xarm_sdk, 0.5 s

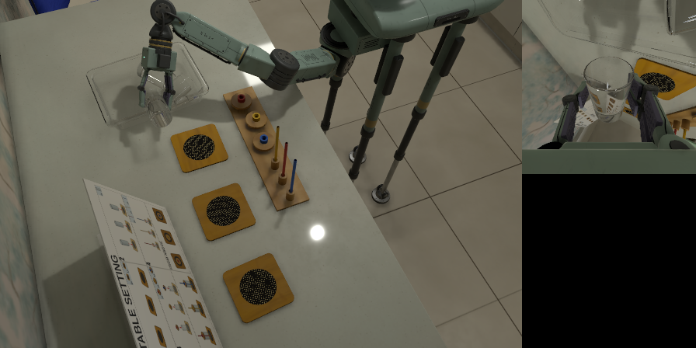R 882 113 1176, 39 60 -70, -89 4 -46, 60. Base. Camera 946 1047 2236, -21 -48 -85, -93 37 2
arm.set_servo_cartesian([882.4, 112.7, 1176.0, -146.5, 33.6, -72.7])
arm.set_gripper_position(425)
base.move(0.0, 0.0, 0.0)

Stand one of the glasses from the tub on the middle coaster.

arm.set_servo_cartesian([868.9, 156.5, 1176.3, -135.5, 22.7, -51.3])
arm.set_gripper_position(358)
base.move(-0.1, 0.1, 0.0)
